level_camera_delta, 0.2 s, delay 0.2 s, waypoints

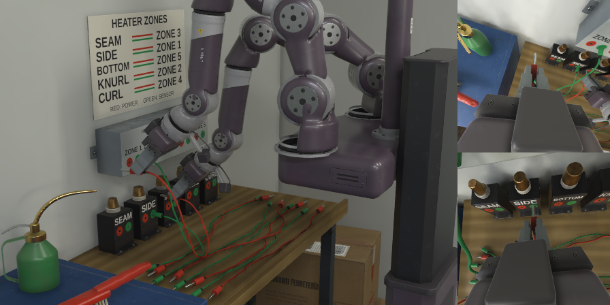R -144 550 1632, -62 73 28, 41 0 91, 13. L -202 406 1392, -64 72 27, 39 0 92, 13. Base. Camera 680, 0 26 97, 100 1 0

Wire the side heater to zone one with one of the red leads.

R475548475500500500487 L485512516501515500487 B500500500
